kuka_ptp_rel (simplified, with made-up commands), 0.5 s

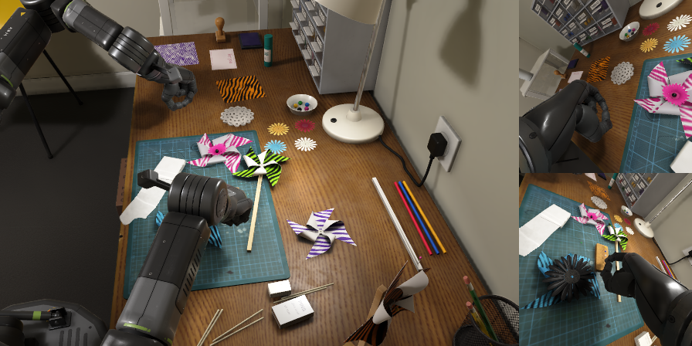R joints 108 39 -77 102 -90 64 -169, 564 -54 791, -8 6 -99, 59 81 0, 0, tips 33 78 94, 29 110 121, 5 40 64, -10 37 59, -22 38 55. L joints 147 59 -115 120 71 -94 95, 533 317 823, -3 5 -100, -77 -63 -1, 0, tips 18 -39 106, 19 -52 108, 7 -45 64, -10 -42 57, -21 -41 52. Torso joints 78. Camera 520 -628 1454, 16 72 -68, 98 -22 0

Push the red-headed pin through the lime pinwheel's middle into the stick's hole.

R: PTP_REL {A1 -2.23, A2 0.27, A3 0.96, A4 -2.28, A5 3.86, A6 -0.64, A7 -0.61}
L: PTP_REL {A1 -1.91, A2 -14.51, A3 1.40, A4 -6.68, A5 2.04, A6 2.60, A7 -10.40}
